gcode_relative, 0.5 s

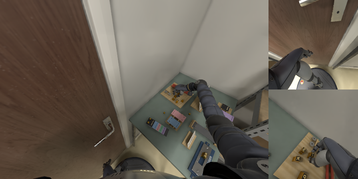R 619 -410 36, 0 0 -100, 74 67 0, 6, tips 15 32 125, 15 62 126, 6 44 74, -10 40 66, -22 39 60. L 166 87 -5, 29 -31 -91, -40 -90 18, 96, tips 15 12 123, 21 -106 124, 4 -106 125, -13 -107 122, -28 -104 102. Base. Camera 128 -5 695, 66 -4 -75, -7 -100 0

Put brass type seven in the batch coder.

T1 G91 G1 X0.3 Y-0.1 Z6.3 A0.0 B0.0 C0.0 S0.0
T1 M100 (thumb) 2.2 18.3 -7.4
T1 M100 (index) 3.5 -16.1 -7.5
T1 M100 (middle) 0.1 -0.1 -3.0
T1 M100 (ring) 0.0 0.0 -4.0
T1 M100 (little) 0.8 0.0 -3.1
